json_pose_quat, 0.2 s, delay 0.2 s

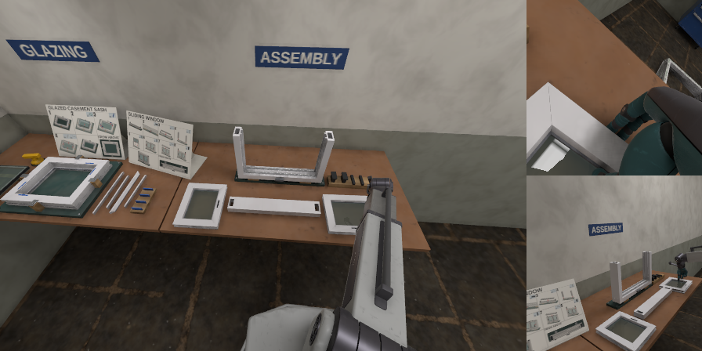R 598 -305 23, -1 21 -98, 3 -98 -21, 39, tips 15 18 122, 23 73 123, 6 72 123, -9 31 78, -18 32 70. Base. Head 5 48. Camera 32 177 873, 67 6 -74, 9 -100 0
{"arm": {"position": [0.598, -0.305, 0.023], "rotation": [0.106, -0.994, -0.017, 0.004], "gripper": 0.039, "thumb": [0.015, 0.018, 0.122], "index": [0.023, 0.073, 0.123], "middle": [0.006, 0.072, 0.123], "ring": [-0.009, 0.031, 0.078], "little": [-0.018, 0.032, 0.070]}, "base": [0.000, 0.000, 0.000], "head": [0.085, 0.838]}

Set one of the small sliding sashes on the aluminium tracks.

{"arm": {"gripper": 0.018, "thumb": [0.015, 0.025, 0.122], "index": [0.023, 0.068, 0.123], "middle": [0.006, 0.064, 0.123], "ring": [-0.009, 0.032, 0.077], "little": [-0.018, 0.032, 0.071]}}
